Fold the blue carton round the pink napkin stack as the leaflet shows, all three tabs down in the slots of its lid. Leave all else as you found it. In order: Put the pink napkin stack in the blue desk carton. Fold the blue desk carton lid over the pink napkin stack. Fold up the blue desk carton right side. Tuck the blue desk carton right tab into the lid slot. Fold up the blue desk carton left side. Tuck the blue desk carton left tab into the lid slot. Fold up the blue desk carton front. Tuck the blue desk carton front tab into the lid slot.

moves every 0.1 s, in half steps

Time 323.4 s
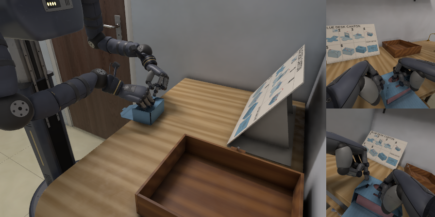C530 R484608439544587523587465467000t521544580i517549624m507544574r490540566l478539560e404568365 L489601452484579441415520549000t521456580i517453624m506457574r490460566l478461560e412566540

L498508498e492504492
L500506502i500499500e494502493
Ri500497499 L503504505e500500502
Ri500498499 L506502507i500501500e503498505
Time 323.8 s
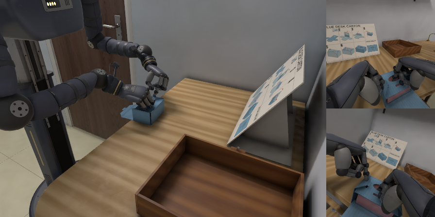C530 R484608439544587523587465467000t521544580i517548624m507544574r490540566l478539560e404568365 L489602453484579441415520549000t521456580i517452624m506457574r490460566l478461560e411566539

L506502509e503498505
Le501498504
hold
Ri500498499 Li500499500
